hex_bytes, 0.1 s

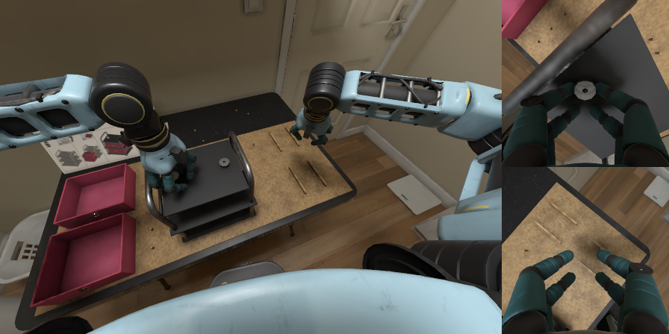R 185 376 389, 20 91 37, 87 0 -48, 30, tips 18 -23 131, 19 23 131, -19 23 131, -19 -23 131. L -174 354 214, 1 100 0, 32 0 95, 23, tips 19 19 131, 19 -20 131, -19 -15 129, -19 14 129. Base. Camera 582, 0 82 58, 100 0 0

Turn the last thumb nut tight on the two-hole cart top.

800800800800800800BB68008008008008008008008008008008008008128268018147FC5A9C5E80081A7F48007E67F38007E480280081C802800800800
